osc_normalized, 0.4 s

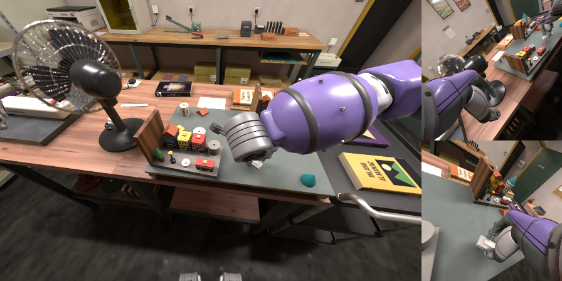R 389 -135 93, 2 -2 -100, 66 -75 3, 20, tips 15 28 124, 24 62 126, 6 63 125, -10 41 60. L 331 431 282, 0 0 -100, -87 49 0, 29, tips 15 -24 124, 24 -68 125, 6 -70 125, -10 -40 66. Base. Head 0 49. Camera 141 0 464, 66 0 -75, 0 -100 0

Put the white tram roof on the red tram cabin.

[-0.030, 0.419, 0.146, -0.008, -0.005, 0.441, 0.89, 0.000, 0.000, 0.000, 0.000, 0.000, 0.000, 0.000, 0.000, 0.000, 0.000, 0.006, -0.010, 0.000, 0.000, 0.000, 0.000, 0.000, 0.000, 0.39, 0.000, 0.000, 0.000, 0.000, 0.000, 0.000, 0.000, 0.000, 0.000, 0.000, 0.000, 0.000, 0.000, 0.000, 0.000, 0.000, 0.000]
